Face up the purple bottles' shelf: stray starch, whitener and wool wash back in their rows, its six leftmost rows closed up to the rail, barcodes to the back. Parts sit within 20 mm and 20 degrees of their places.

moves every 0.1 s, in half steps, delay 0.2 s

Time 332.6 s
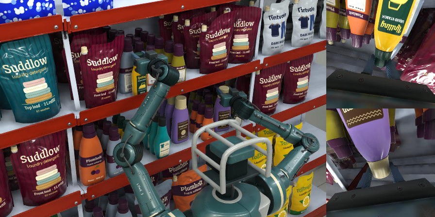C529 R567720707468500595405500468047e651754642 L476650633449500586414499449031e470713563

hold
hold
R501486494 L502484497
R504474484 L507470492
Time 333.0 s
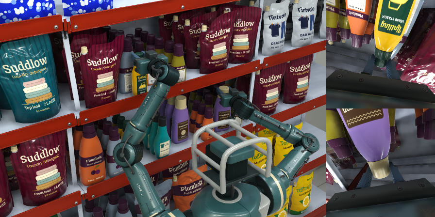C529 R567720707468500595405500468047e651754642 L476650633449500586414499449031e470713563

R514462458 L518464476
R524462431 L525472459
R525472418 L534494448
R515486415502498501500 L536520447e481502485
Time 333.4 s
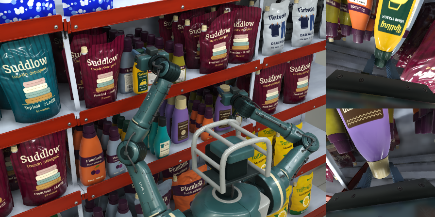C529 R569715702468501595405500468047e652753641 L478644631448500586414499448031e475708561

R488496418502494501500 L527556460500498500500
R457496421502490501500 L514586476
R421496424502486501500e464448516 L501612489498496499500
R398498423502484501500e446432523 L495628497e434564516
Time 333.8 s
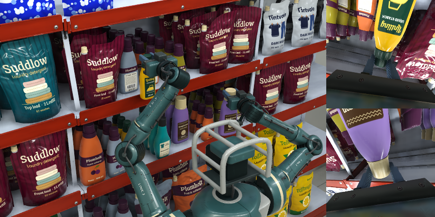C529 R569713684465500594406500465047e652751641 L485651621448499585415499448031e468712560

R391496421502482501500e432426524 L497634498500496500500e431554492
R393498425500482500500e425432520 L497634498500496500500e434534463
R411496434500484500500e430442514 L497634498498496499500e444520444
R428498449500486500500e441456508 L497634498497496498500e455510441
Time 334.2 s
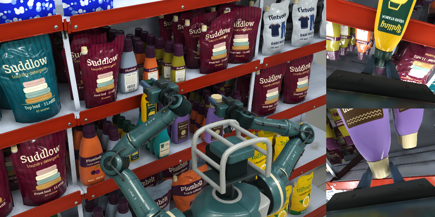C529 R548713668454500589411500454047e638736645 L485678620446499584416500446031e453723558

R450498466502490501500e459470505 L499632497498496499500e468500441
R470498479502494501500 L499628497e481492448
R488496489 L497612498499498497500e494484458
L497592498e500488475
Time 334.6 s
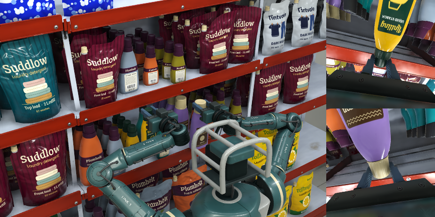C529 R534713658447500585415499447047e628729646 L484707619444499583417499444031e446724546

R501498498 L499562497498498499500e502498496
L501538498e501504507
L500516500
L500504500
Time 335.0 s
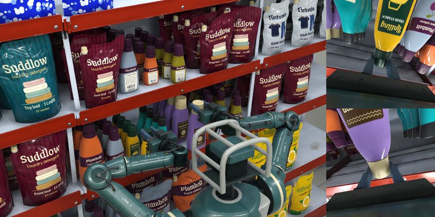C529 R534713657446500584416499446047e628728646 L484724619443500582418500443031e446723544

hold
hold
hold
R491496511 L491498511
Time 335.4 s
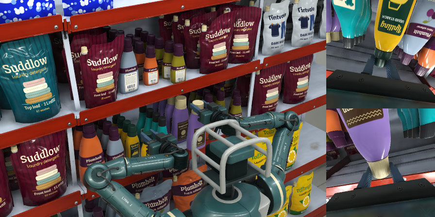C529 R534713657446500584416500446047e628728646 L484726619443500582418500443031e445723544

R482496524503500499500 L481498526
R470498543 L466498545
R465498551502498501500 L457498556
R468504546 L462504552e491518504
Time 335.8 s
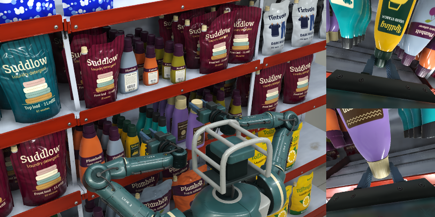C529 R531713661446500584416500446047e626729648 L481726623443500582418500443031e444726545

R478510531 L472510539e495512504
R490520515 L483520523
R494528506 L491530511500500500500
R496526503 L497528505
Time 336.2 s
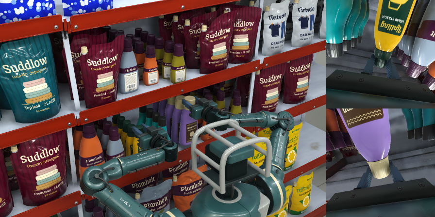C529 R525715669446499584416500446047e623732651 L474727633443500582418500443031e442729546

R500516500 L500520500
R503506499 L501508498
R501502498500500500527 L501502498500500500531
R500502500
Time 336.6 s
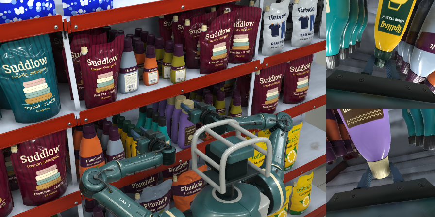C529 R524720670446499584416500446047e623734652 L473732634443500582418500443031e441732547

hold
hold
hold
hold
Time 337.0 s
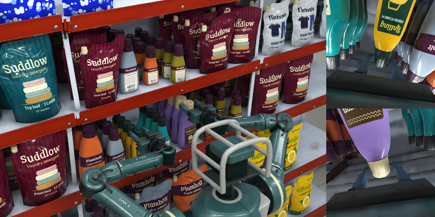C529 R524720670446499584416500446073e623734652 L473733634443500582418500443058e441732547

hold
hold
R509500487e507492492 L509500487
R523500471e516492488 L517498473
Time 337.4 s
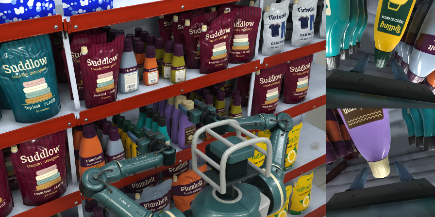C529 R524720670446499584416500446074e623734652 L473733634443500582418500443062e441732547

R541496463e529496484 L516494454
R557492467500502500500 L503488440500498500500
R577484490500504500500 L475480425501496498500e482496433
R590478515498506499500 L446470415501494498500e470510401
